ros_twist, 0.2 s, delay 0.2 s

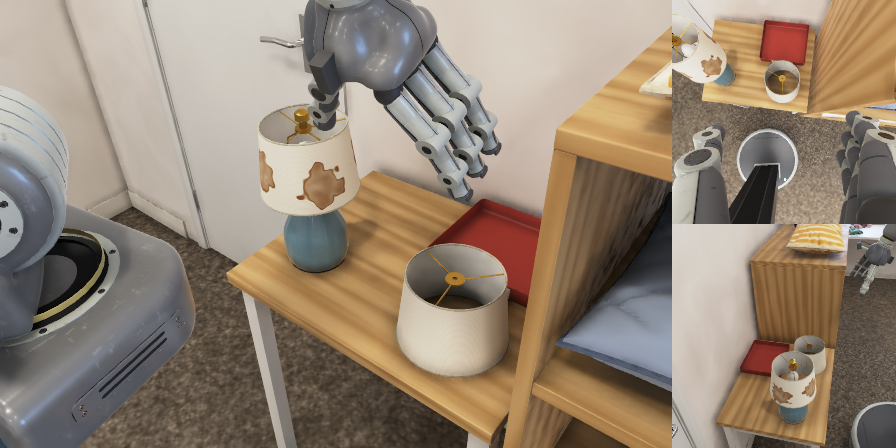R 369 -188 501, 37 -1 -93, -9 -100 -3, 152, tips 0 -92 176, 30 90 178, 0 90 178, -30 90 178. Camera -105 -438 786, 66 46 -59, 53 -85 -7

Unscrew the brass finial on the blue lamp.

twist: {linear: {x: 0.160, y: 0.140, z: -0.062}, angular: {x: 0.36, y: 0.28, z: -0.40}}
gripper: {position: 0.134}
thumb: {thumb_x: 0.000, thumb_y: 0.026, thumb_z: 0.002}
index: {index_x: 0.000, index_y: -0.027, index_z: 0.001}
middle: {middle_x: 0.000, middle_y: -0.027, middle_z: 0.001}
ring: {ring_x: 0.000, ring_y: -0.027, ring_z: 0.001}
